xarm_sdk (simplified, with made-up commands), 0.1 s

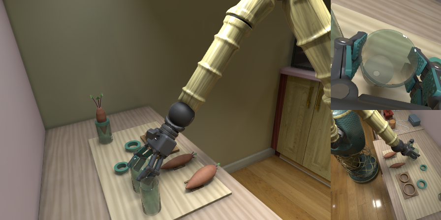R 755 -82 77, 56 48 -67, 65 -76 0, 69. Camera 537 457 532, 20 -90 -39, -98 -18 -7
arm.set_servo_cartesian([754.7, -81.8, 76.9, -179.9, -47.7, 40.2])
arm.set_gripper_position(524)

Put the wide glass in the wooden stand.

arm.set_servo_cartesian([754.9, -82.1, 82.6, -180.0, -47.5, 40.3])
arm.set_gripper_position(465)
